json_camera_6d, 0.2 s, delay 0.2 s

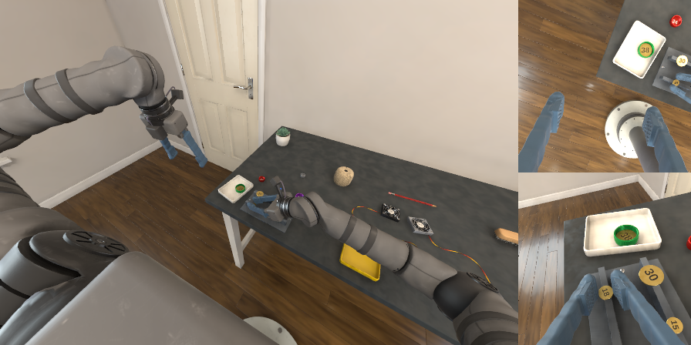R -20 120 675, -67 7 74, 60 -55 58, 17. L -226 -48 542, 7 58 81, 94 23 -25, 98. Camera 592, 0 -73 -68
{"right": {"position": [-0.020, 0.120, 0.675], "rotation": [-0.448, -0.832, -0.327, 0.597, -0.551, 0.583], "gripper": 0.017}, "left": {"position": [-0.226, -0.048, 0.542], "rotation": [0.330, -0.781, 0.531, 0.941, 0.231, -0.245], "gripper": 0.098}}

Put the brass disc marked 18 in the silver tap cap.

{"right": {"position": [0.032, 0.086, 0.684], "rotation": [-0.434, -0.847, -0.307, 0.629, -0.529, 0.569], "gripper": 0.015}, "left": {"position": [-0.226, -0.048, 0.542], "rotation": [0.330, -0.781, 0.531, 0.941, 0.232, -0.245], "gripper": 0.098}}
